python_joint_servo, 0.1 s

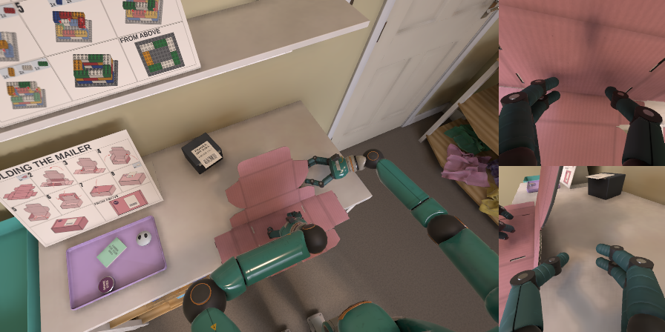R joints 45 36 -17 57 106 -64 9, 607 -178 34, 33 85 -41, 93 -36 0, 40, tips 0 -28 144, 12 29 146, -12 29 146. L joints 77 29 -77 103 41 -88 7, 476 3 34, 48 4 -87, -8 100 0, 68, tips 0 44 146, 12 -42 147, -12 -41 147. Torso joints 473. Base. Camera 285 199 891, 45 -19 -87, -41 -91 -1
right.servo_j([0.786, 0.620, -0.293, 1.003, 1.846, -1.114, 0.151])
right.gripper.move(0.040)
right.move_thumb(0.000, -0.028, 0.144)
right.move_index(0.012, 0.029, 0.146)
right.move_middle(-0.012, 0.029, 0.146)
left.servo_j([1.352, 0.499, -1.347, 1.804, 0.708, -1.542, 0.119])
left.gripper.move(0.068)
left.move_thumb(0.000, 0.044, 0.146)
left.move_index(0.012, -0.042, 0.147)
left.move_middle(-0.012, -0.041, 0.147)
torso.move(0.473)
base.move(0.000, 0.000, 0.000)

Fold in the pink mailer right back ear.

right.servo_j([0.788, 0.618, -0.294, 0.993, 1.846, -1.118, 0.150])
right.gripper.move(0.051)
right.move_thumb(0.000, -0.035, 0.145)
right.move_index(0.012, 0.033, 0.147)
right.move_middle(-0.012, 0.033, 0.147)
left.servo_j([1.369, 0.514, -1.259, 1.657, 1.001, -1.493, -0.116])
left.gripper.move(0.056)
left.move_thumb(0.000, 0.033, 0.145)
left.move_index(0.012, -0.034, 0.146)
left.move_middle(-0.012, -0.033, 0.146)
